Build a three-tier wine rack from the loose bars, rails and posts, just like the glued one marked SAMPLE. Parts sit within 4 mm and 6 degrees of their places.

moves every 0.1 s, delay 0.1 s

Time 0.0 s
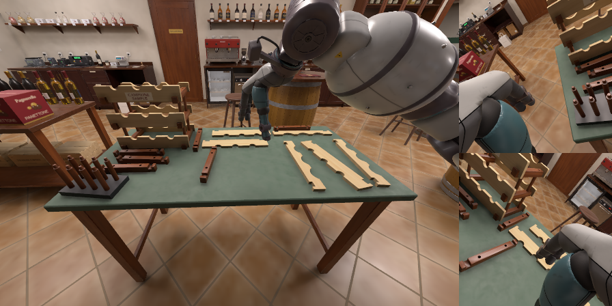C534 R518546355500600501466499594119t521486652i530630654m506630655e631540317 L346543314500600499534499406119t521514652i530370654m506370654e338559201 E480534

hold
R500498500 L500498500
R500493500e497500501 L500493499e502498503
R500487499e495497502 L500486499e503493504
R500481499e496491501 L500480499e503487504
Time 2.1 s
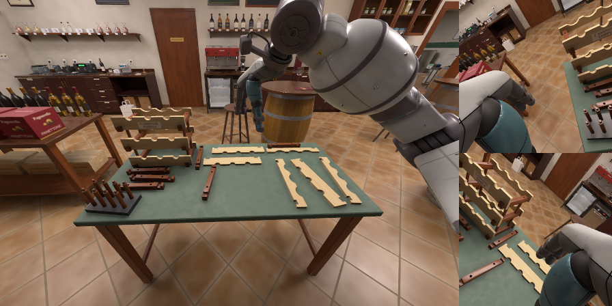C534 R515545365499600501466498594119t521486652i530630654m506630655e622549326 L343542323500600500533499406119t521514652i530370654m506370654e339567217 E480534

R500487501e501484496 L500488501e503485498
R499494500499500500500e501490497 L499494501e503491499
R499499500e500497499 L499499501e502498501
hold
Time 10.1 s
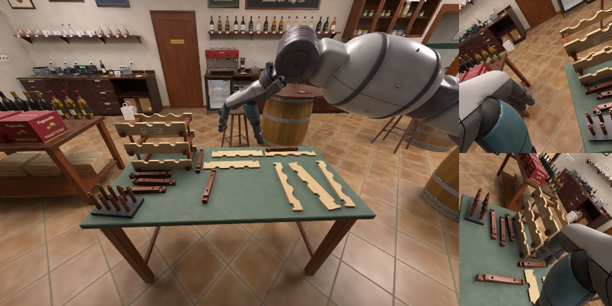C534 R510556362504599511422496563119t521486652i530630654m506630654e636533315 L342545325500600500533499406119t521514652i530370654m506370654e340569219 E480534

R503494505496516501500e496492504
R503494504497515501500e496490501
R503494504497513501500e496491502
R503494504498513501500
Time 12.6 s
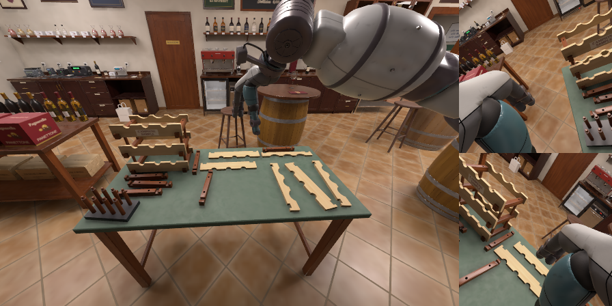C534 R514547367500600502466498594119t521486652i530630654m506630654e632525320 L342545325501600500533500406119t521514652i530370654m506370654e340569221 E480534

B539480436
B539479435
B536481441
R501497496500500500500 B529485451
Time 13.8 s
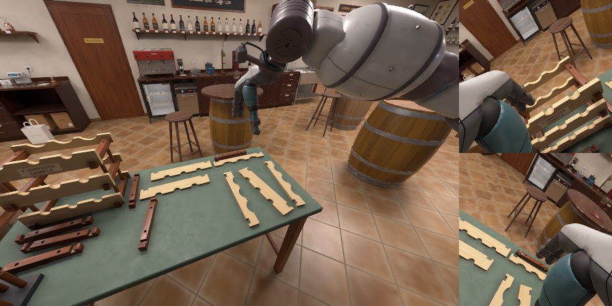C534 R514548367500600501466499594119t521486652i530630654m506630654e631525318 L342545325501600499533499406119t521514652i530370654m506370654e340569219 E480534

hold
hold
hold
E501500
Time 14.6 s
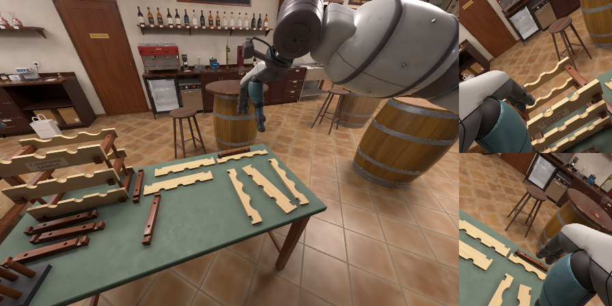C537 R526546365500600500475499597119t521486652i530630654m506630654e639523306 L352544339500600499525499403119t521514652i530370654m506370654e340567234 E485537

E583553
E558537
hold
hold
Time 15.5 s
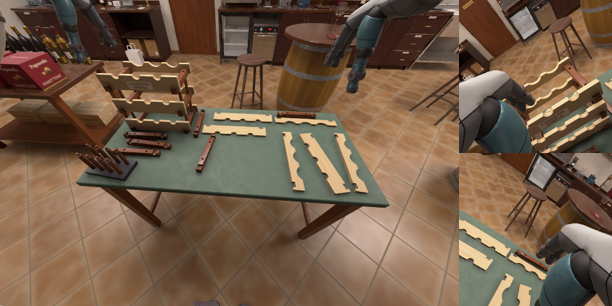C550 R572541350500600501509499600119t521486652i530630654m506630654e658518256 L399538384500600499490499400119t521514652i530370654m506370654e352562290 E505550

L499520497t500496501i500504501m500505500
L497532495t500492501i500507501m500508500
L496539493t500490501i500509501m500510500
L496547492t500489500i500510500m500511500
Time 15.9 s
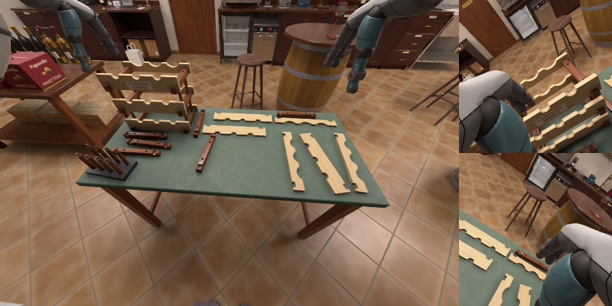C550 R572541350500600501509499600119t521486652i530630654m506630654e658518256 L398551382500600499491499400107t522506653i530378655m506378654e348568282 E505550

L496551492t500490500i500510500m500511500
L496553491500500500500t500490500i500510500m500511500
L496552491t500490500i500510500m500511500
L496552491t500489500i500511500m500511500
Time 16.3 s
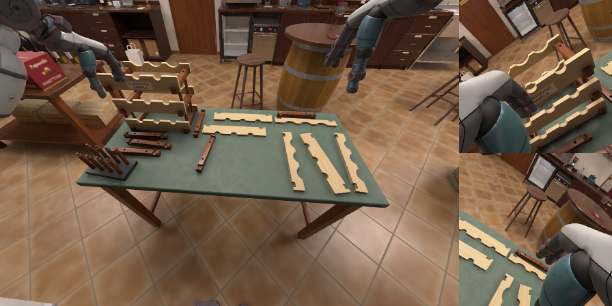C550 R572541350500600501509499600119t521486652i530630654m506630654e658518256 L397570379500600499491499400084t522494653i530390655m506390654e342575268 E505550

L496552491t500489500i500511500m500511500
L496553491500500501500t500489500i500511500m500511500
L497552492t500490500i500505500m500505500
L497553491t500498500i500505500m500505500
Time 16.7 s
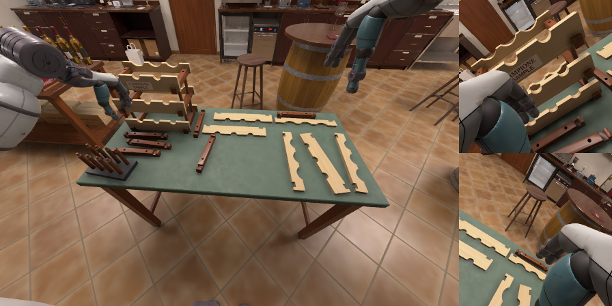C550 R572541350500600501509499600119t521486652i530630654m506630654e658518256 L395593375499600499490499400057t522481653i530404655m506404654e339579256 E505550

L496552491t500498500i500504500m500503500e494506474
L495552491501499500500t500502500i500501500m499500500
L496552492t500493499i500505499m500502499
L497549493500500500500t500499500i500501500m500501500
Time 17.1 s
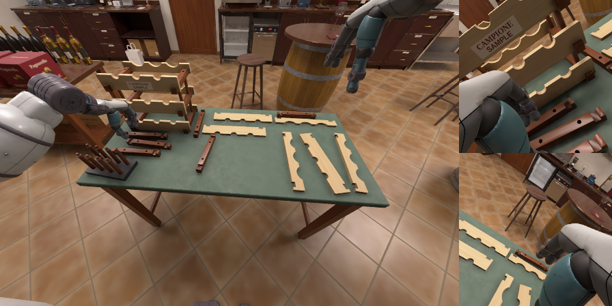C550 R572541350500600501509499600119t521486652i530630654m506630654e658518256 L393615372499600500491499400052t522479653i530407655m506406654e337583246 E505550

L497543494t500499500i500502500m500501500
L498533496t500493499i500505499m500503500
L499523497t500499500i500499500m500501500
L500511499i500498500
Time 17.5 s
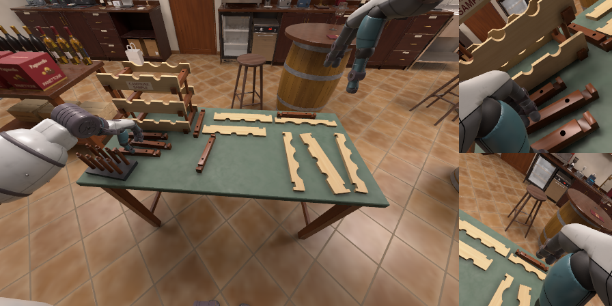C550 R572541350500600501509499600119t521486652i530630654m506630654e658518256 L392633369500600499491499400042t522472653i530412654m506409654e338587241 E505550

hold
Lm500499500
hold
L500501500t500499500i500501500m500501500
L501505500t500496500i500505500m500504500
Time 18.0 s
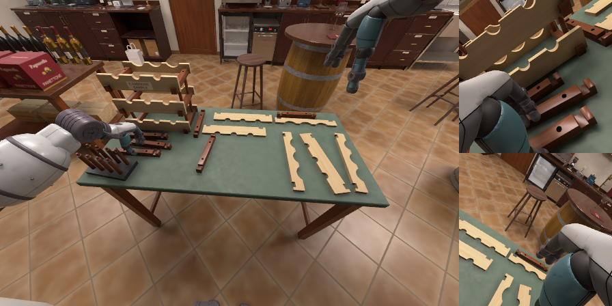C550 R572541350500600501509499600119t521486652i530630654m506630654e658518256 L392634369500600499491499400046t522475653i530409654m506409654e338587241 E505550

L502510500
L501513500t500496500i500505500m500504500
L500513500t500497500i500505500m500504500
L500513500t500497500m500504500
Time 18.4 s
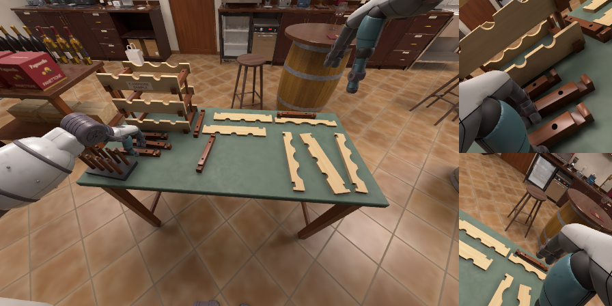C550 R572541350500600501509499600119t521486652i530630654m506630654e658518256 L393638369500600499491499400036t522470653i530415654m506414654e339590241 E505550

L500511500t500497500i500505500m500504500
L500509499t499497500i500505500m500504500
Lt499496500i500505500
Lt500496500i500505500m500503501
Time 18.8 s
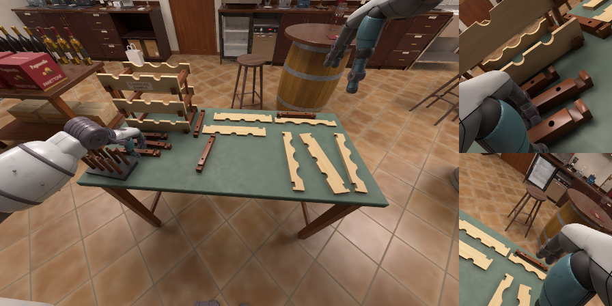C550 R572541350500600501509499600119t521486652i530630654m506630654e658518256 L393641369499600500491500400026t521467653i530421655m506419654e340591240 E505550

Lt500496500i500499500m500504501
Lt500501500m500504500
Lm500505500
Lt500495499i500504499m500502499
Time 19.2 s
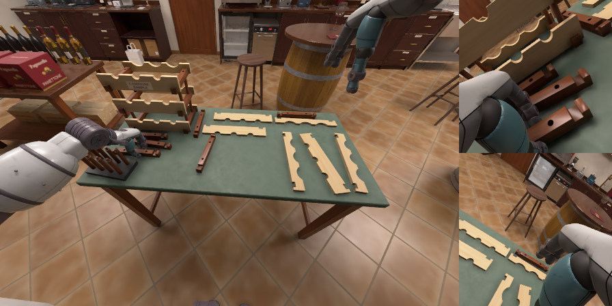C550 R572541350500600501509499600119t521486652i530630654m506630654e658518256 L393641369500600499491499400024t521466653i530420655m506423655e340591240 E505550

Lt501485496i500510497m500503498
R500501501t500502501i500499501m500498500 L500499501t502476493i500515495m500505497
R500507501500497500500t500505501i500495501m500495500 L501491500t502477493i500514496m500507497
R500514501500493500500t500508501i500492501m500492500 L503481499
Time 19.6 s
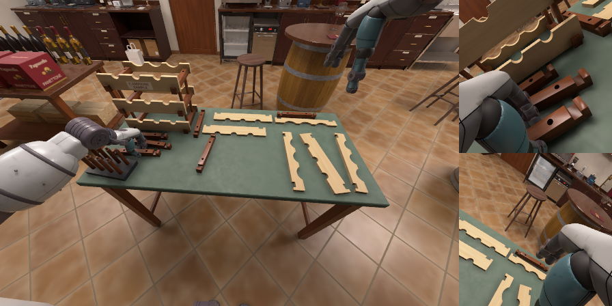C550 R572542350500600500508500600118t522489653i530627655m506628654e658519256 L393640369500600499491499400019t521462652i530423654m505423654e340591240 E505550

R501522502500489500500t500509501i500491500m500490500 L514475498500504500500
R502528503501486501500t500510500i500495498m500489500 L526474497500509500500m501507497
R502534505501484501500t500510500i500497498m500489500 L539479495500513500500
R502536505501482501500t500511500i500496499m500489500 L547485494500515500500
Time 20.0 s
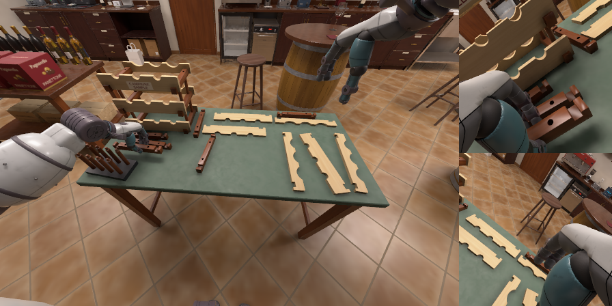C550 R572554352500600501488499599094t522501653i530616655m506615654e661525252 L403630368500600500480500402019t521462653i530424654m506423654e340589244 E505550

R501537505500481501500t500511500i500493500m500489500e507514487 L552492493500517499500
R501537505500482501500t500511500i500490500m500489500 L553494493500518499500
R501537505501482502500t500510500i500490500m500489500 L553497493500518500500
R501538505501482502500t500510500i500490500m500489500 L554499493499518500500
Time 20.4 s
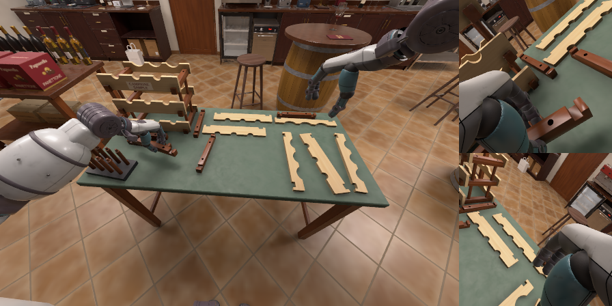C550 R573572354499600501458498591065t522516653i530604655m506599655e663532248 L428628364499600500452500412019t521462653i530424654m506423654e345594252 E505550

R502538505501482501500t500508500i500489500m500495500 L554500493499517499500
R502537506501481501500t500502500i500495500m500496500 L553500493500517499500
R502537505501481501500t500502500i500495500m500499500e499510502 L553500493500518500500
R501537505501482501500i500498500m500498500e498509505 L553499493500518500500
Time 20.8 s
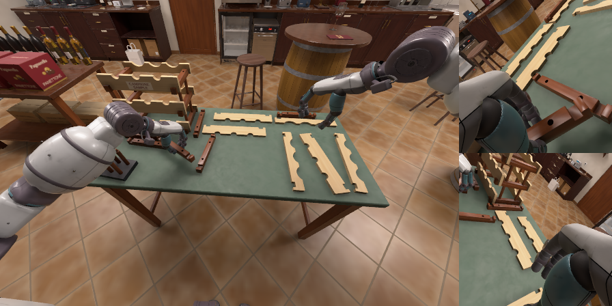C550 R573586356498600501437498578054t522521653i530596655m506594654e662537248 L448628361499600500434500425019t521462653i530424654m506423654e354601263 E505550

R501538505500482501500t500508499i500494499m500496499 L554499492500517499500
R501538505500482501500t500501500i500499500m499500500 L553500492500517499500
R501536505501482501500m500501500 L553499493500518499500
R501537505501482501500 L553500493499518500500
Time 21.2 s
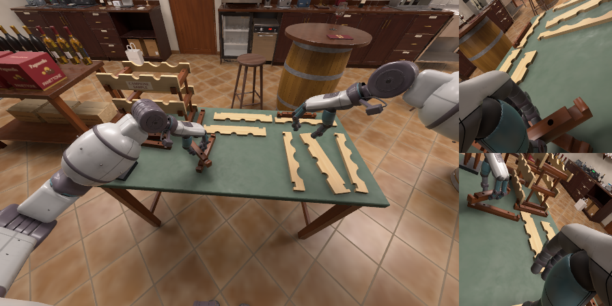C550 R573601358496600501419496558049t522524653i530593655m505593654e661543252 L471627357500600501416500445019t521462653i530424654m506423654e366607275 E505550

R501538505501482500500e493514514 L554499493500517500500
R501538505500482500500e491514517 L554499492500517499500
R501538505500482500500e490517517 L553499492500517499500
R501538505501482500500e488519519 L553499493500518500500
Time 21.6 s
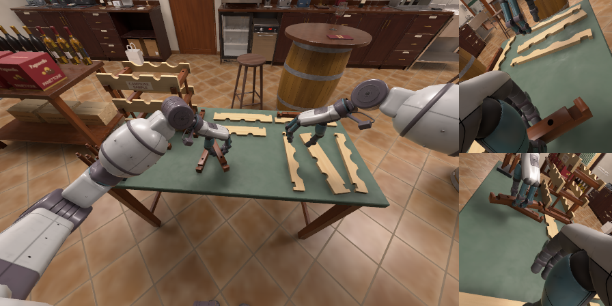C550 R574620360495600501405495531051t522523653i530594655m506594654e657550259 L497627354500600501404500472019t521462653i530424654m506423654e382612287 E505550

R501536505501483500500e488518518 L553499493500518500500
R501534504500485500500e488516517 L553500492500517500500
R500528503500490500500 L553501492500517499500
R500520502500494500500 L553501493500517499500
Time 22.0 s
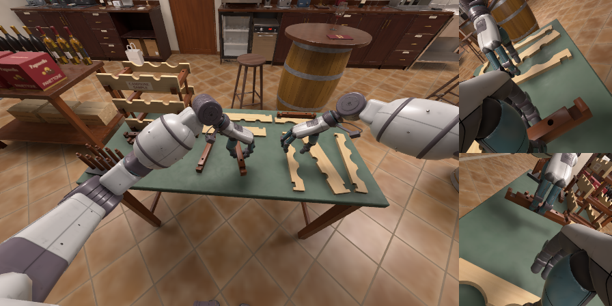C550 R574632362495600500401495513051t522523653i530594655m506594654e652557266 L517627350500600501400500494019t521462653i530424654m506423654e400613299 E505550

R500511500500497500500 L553505492500517500500
L552508492500517500500
L545514493500515499500t503479493i499514495
L536519495500512499500
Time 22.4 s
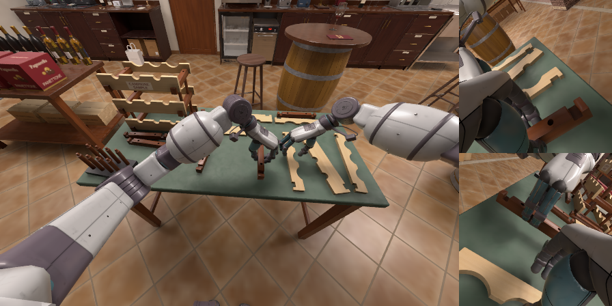C550 R574635362495600500401495510051t522523653i530594655m506594654e651559267 L540632347500600500402500521018t521462652i530424654m506423654e419613307 E505550

L522521496500507500500
L510518498500503500500
L502511500
hold
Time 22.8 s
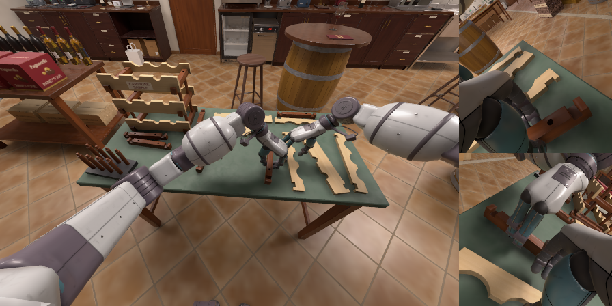C550 R574635362495600500401495510051t522523653i530594655m506594654e651559267 L544639346500600500403500526018t521462652i529424654m506423654e425615307 E505550

hold
hold
L498503499500500498500
L497506499500500497500
L497507499
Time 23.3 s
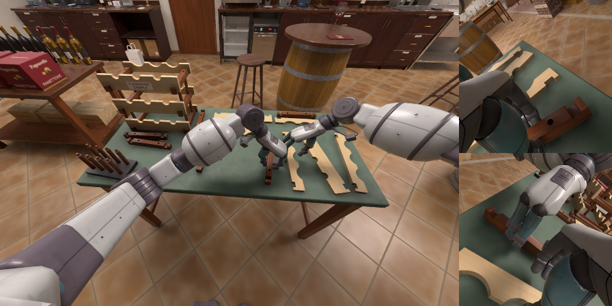C550 R574635362495600500401495510051t522523653i530594655m506594654e651559267 L544640346502600500403502526018t521462652i529424654m506423654e424616305 E505550

L499505500
hold
hold
hold
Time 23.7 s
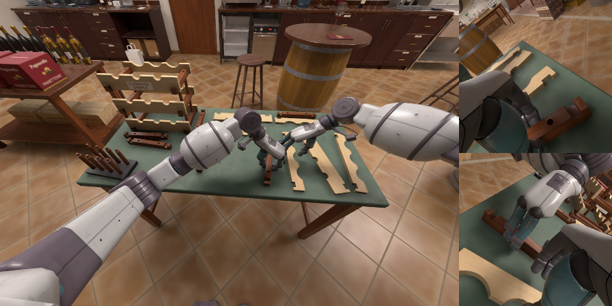C550 R574635362495600500401495510051t522523653i530594655m506594654e651559267 L544641346503600500403503526018t521462652i529424654m506423654e424617304 E505550

hold
R503493499500503499500 Lt502489498i500507498m500503499
R507485498500507499500 Lt500501500i500501500m500501500
R512475496500511500500 L500499500i500499500m500499500
R515469494500514500500e515482478
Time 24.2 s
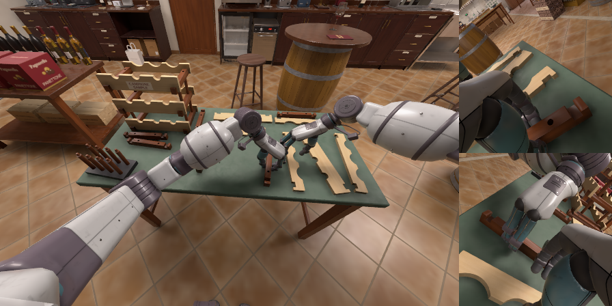C550 R576631361496600500402496517051t522523653i530594655m506594654e655556263 L544641346503600500403503526021t521464653i530423654m506423655e424617304 E505550

R518463494500516499500e516478475 Lt500500499i500499500m500499500
R519460494500517499500e515479473 L500499500i500499500m500498500
R519458493499518500500e514480472 L500491500t500504500i500495500m500495500
R519458493499518500500 L501483501t500510501i500489500m500491500
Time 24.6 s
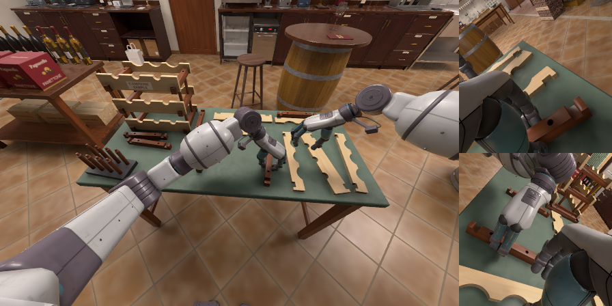C550 R584615359497600501408497540051t522523653i530594655m506594654e661547251 L544641346503600500403503526024t521465652i530421654m506421654e424616305 E505550

R519459493500518499500 L508476504500499500500t500512501i500488500m500488500
R519459494500518499500 L517472508500498500500t500511500i500489500m500488500
R520459494499518499500 L529476514499496500500t500506500
R520460494499517499500 L538483520499494499500
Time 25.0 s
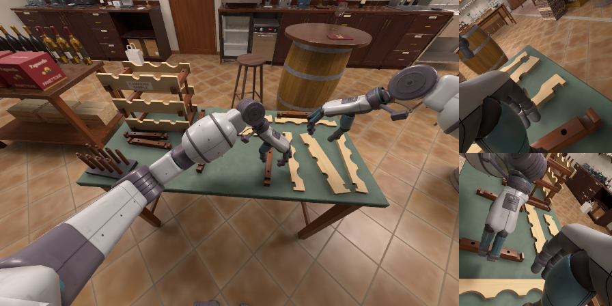C550 R592597356499600501423498564051t522523653i530594655m506594654e665540240 L548630349503600500403503524050t521477653i530407654m506407654e431611310 E505550

R518464494500516499500 L544493522500493499500
R515467495500514499500 L544501522500493499500i500499500
R511475496500511500500e503490488 L538511518500494499500
R508482498500508500500 L529518514501495499500
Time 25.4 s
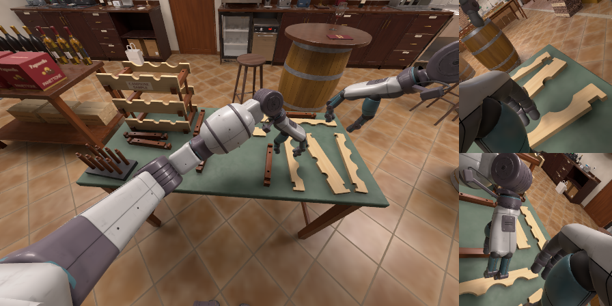C550 R599582353500600501439499579051t522523653i530594655m506594654e667536233 L566628358504600498401504514054t521479653i530405654m506405654e447608314 E505550

R504491499 L516522509
L507519504
L501512501501499499500
hold
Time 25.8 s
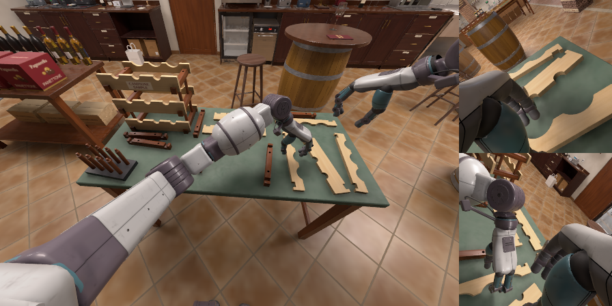C550 R601578353500600501443499582051t522523653i530594655m506594654e667535232 L573636361504600499401504510054t521479653i530405654m506405654e451609312 E505550

hold
L500500500
R500500500 L500502500t500498500i500501500m500502500
L500505500t500495500i500505500m500505500
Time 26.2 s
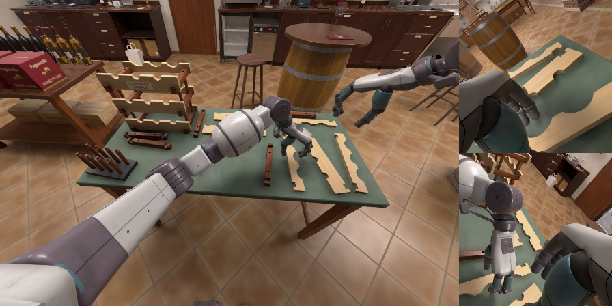C550 R601578353500600501443499582051t522523653i530594655m506594654e667535232 L573636361505600499401505510054t521479653i530405654m506405654e451610312 E505550

L500508500
L500510500t500496500i500504500m500505500
L500511500t500496500i500504500m500505500
L500511500i500504500m500505500
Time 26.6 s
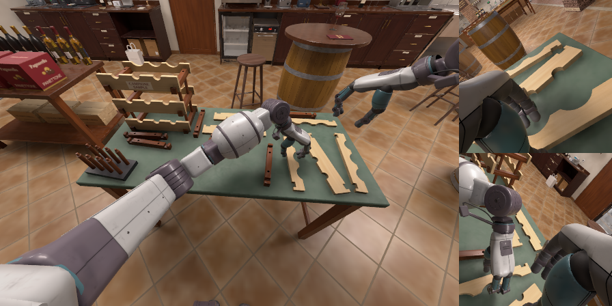C550 R601578353500600501443499582051t522523653i530594655m506594654e667535232 L573640361505600499401505510042t521474653i530411654m506412654e451611311 E505550

L500510500t500497500i500504500m500505500
Lt500496500i500504500m500505500
Li500504500m500505500
L500504500t500496500i500504500m500505500
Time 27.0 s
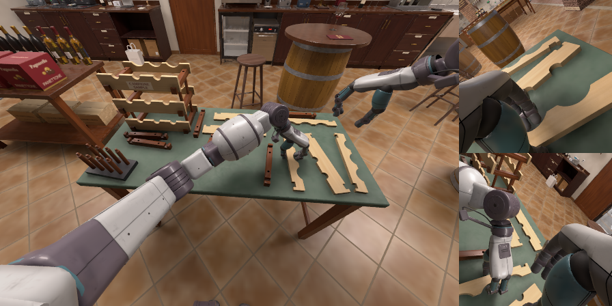C550 R601578353500600501443499582051t522523653i530594655m506594654e667535232 L573642361504600499401504510035t521471653i530415654m506417654e451612311 E505550

Lt500495500i500504500m500505500
Li500504500m500505500
Lt500499500i500504500m500499500
Li500504500m500499499
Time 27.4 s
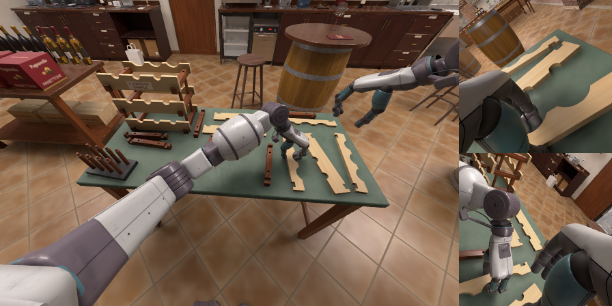C550 R601578353500600501443499582051t522523653i530594655m506594654e667535232 L573642361504600499401504510029t521471654i530421655m506421655e451611311 E505550

Li500502500
Lt501487498i500505499m500505499
Lt502476494i500511496m500509498
Lt503468491i500517494m500511497
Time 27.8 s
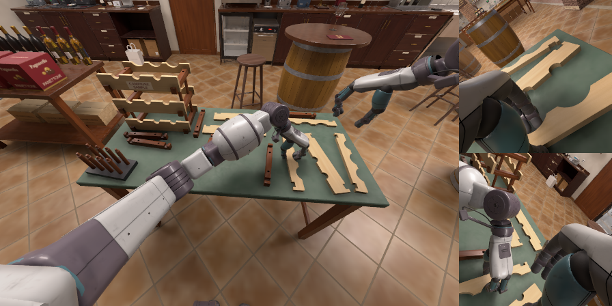C550 R601578353500600501443499582051t522523653i530594655m506594654e667535232 L573642361504600499401504510027t521470653i530422655m506422654e451612311 E505550

Lt503470491
R500500501499501500500t500502500i500498500m500499500 L501503500t503470491
R496501503498503501500t500501500i500499500m500501500 L501494500m501510496
R490502506497506502500t500508499i500495499m500498500 L499484500501500499500
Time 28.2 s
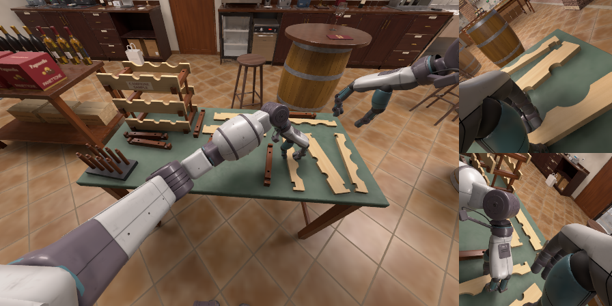C550 R599578353499600499446500584049t522524653i530593655m506594654e667535233 L573640361504600500401504510025t521468653i530423654m506422655e451611311 E505550

R483503510495509504500t500501500i500498500m500499500 L490470502503498496500
R477504512493512505500t500501500m500499500 L480464504505496493500
R473504514492515506500t500508499i500494500m500497500 L470467505508494489500
R471504515492516506500t499500500i500499500m500499500 L464474505509492487500
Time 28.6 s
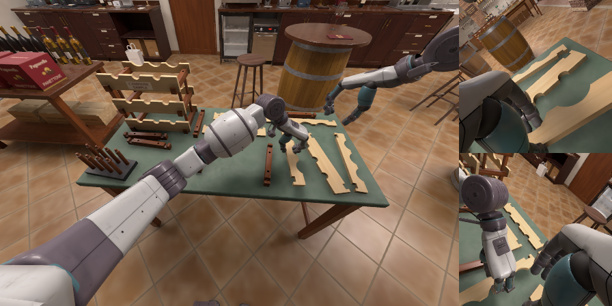C550 R591580358491599491460505592042t522528653i530589655m506592654e664535242 L566628362514599508401513506025t521468653i530423654m507422655e441613310 E505550

R472505515492516506500t500501500i500499500 L461481506510492487500
R472505515492516507500t500496500i500503500m500499500 L462485506511492487500
R473505514492516507500e490497525 L462488506511492487500
R472505514492516507500t500498500 L462488505510492487500
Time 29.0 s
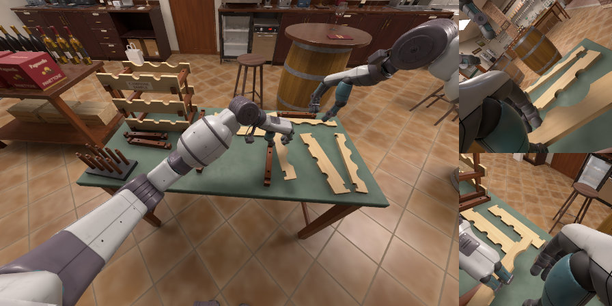C550 R577582364476595482485515598042t521527653i530590654m506590654e660535254 L548619366532591527406534496025t521468653i530423654m507422655e421621299 E505550

R472504514492516506500 L462487506510492486500
R472506514491516506500 L462487506511492486500
R472506514491516507500 L462485506511491487500
R473506514492516507500e487499523 L464483506511491487500
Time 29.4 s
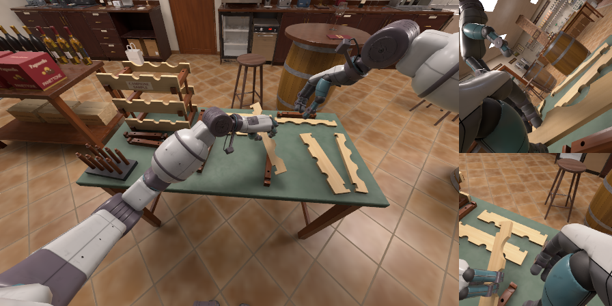C550 R566584370463590477504526596043t521527653i530590654m506590654e655536265 L535613369543579543414551492025t521468653i530423654m507422655e406628285 E505550

R473505514492516506500 L467481505510493488500
R472505514492516506500 L470481505509494489500
R472506514492516507500 L476484504507494491500
R472506514492516507500 L484490503505496494500
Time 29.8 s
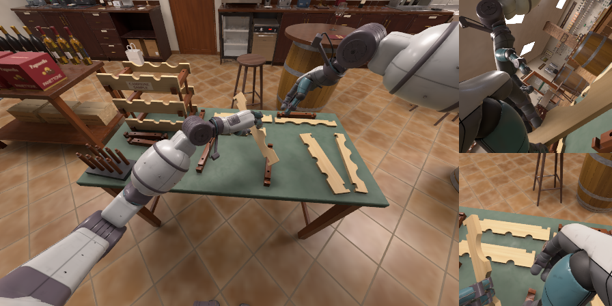C550 R552586377447582477525541588043t521526653i530590654m506590654e649536276 L522604372551565557426566491025t521468653i530423654m507422655e397631274 E505550

R473505513492516506500e483500523 L493494502503498497500
R473505513492516506500e483499522
R472505513492516507500e483501521
R472506513492515507500 L500500500m500511495
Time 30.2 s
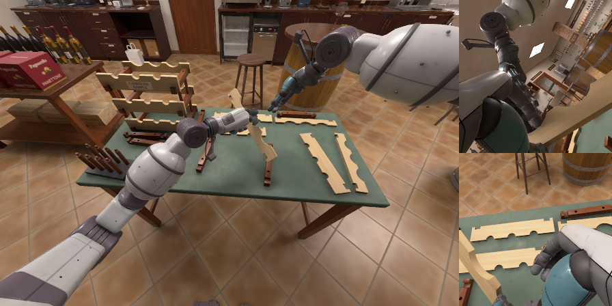C550 R541587382435574481538553576043t521526653i530590654m506590654e641536285 L521603372551563559427568492025t521468653i530423654m507422655e396632272 E505550

R474506512492515506500
R477505511493514505500
R482503508495510504500
R488502505497507503500
